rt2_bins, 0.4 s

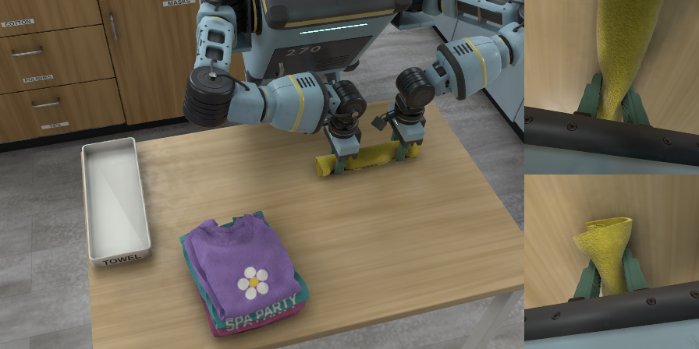R 402 -42 795, 0 1 -100, -100 -1 0, 28. L 394 122 795, -1 -1 -100, -100 0 1, 27. Base. Camera 1277 -454 1828, -64 16 -75, 24 97 1

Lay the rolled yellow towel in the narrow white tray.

0 128 128 128 128 128 128 203 128 128 128 128 128 128 200 128 128 128
